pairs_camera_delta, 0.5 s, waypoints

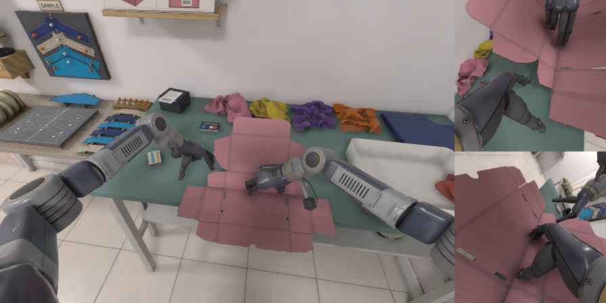R 128 131 746, 4 47 88, -100 -2 5, 84, tips 15 -3 124, 24 96 125, 6 96 125, -10 40 66, -21 39 60. L -108 70 788, -1 81 59, -85 30 -43, 96, tips 15 12 123, 24 -103 125, 6 -107 126, -10 -41 66, -21 -39 60. Base. Head 8 42. Camera 1420, 0 -74 -67

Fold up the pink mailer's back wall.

R: position x=-33 y=+3 z=-13 rotation rx=-1.6 ry=-6.8 rz=-5.0 grip=+12 thumb thumb_x=+0 thumb_y=-10 thumb_z=-1 index index_x=+0 index_y=+9 index_z=-1 middle middle_x=+0 middle_y=+11 middle_z=+1 ring ring_x=-1 ring_y=+0 ring_z=+0 little little_x=+0 little_y=+0 little_z=+0 | L: position x=+0 y=+0 z=+0 thumb thumb_x=+0 thumb_y=+0 thumb_z=+0 index index_x=+1 index_y=-3 index_z=-1 middle middle_x=+0 middle_y=+0 middle_z=+0 ring ring_x=+0 ring_y=+0 ring_z=-1 little little_x=+0 little_y=+0 little_z=-1 | base forward=+0 left=+0 turn_left=+0.0 | head pan=-0.1 tilt=+0.0
